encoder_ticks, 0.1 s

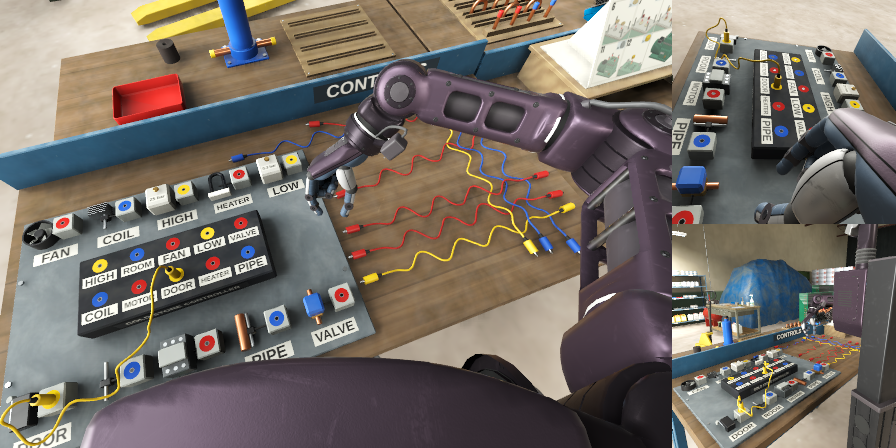R joints 75 36 -84 107 108 -66 -9, 363 6 187, -45 -4 -89, 11 99 -10, 16, tips 13 19 104, 13 59 105, 5 37 62, -8 34 55, -18 33 50. Torso joints 724. Base. Head 0 62. Camera 116 -2 606, 47 0 -88, 0 -100 0
2904,2457,1097,3271,3282,1301,1945,16,13,19,104,13,59,105,5,37,62,-8,34,55,-18,33,50,724,0,0,2048,2047,2754

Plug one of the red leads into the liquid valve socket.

2934,2574,1087,3310,3227,1298,1940,16,13,19,104,13,59,105,5,37,62,-8,34,55,-18,33,49,725,0,0,2048,2049,2753
